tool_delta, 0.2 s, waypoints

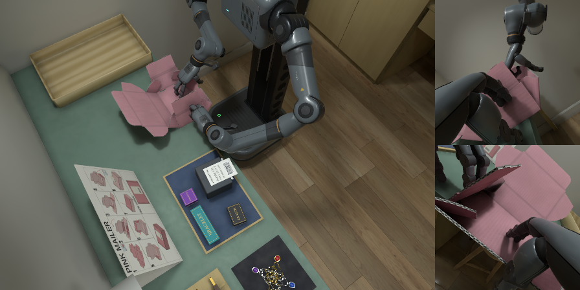R -141 1265 926, -1 100 -1, -82 -1 -58, 96, tips 16 -20 117, 29 105 124, 6 107 124, -13 40 66. L -92 1240 753, -29 86 42, 49 51 -71, 53, tips 17 -11 123, 27 -80 125, 6 -82 125, -13 -40 67. Base. Camera 2063, -1 90 45, 100 1 0

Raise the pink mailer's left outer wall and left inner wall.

R497499512506500500495t501509505i499492501m500489500r500499500 L496503498499500500487t500491500i499508500m500508500r500500500 B500500500
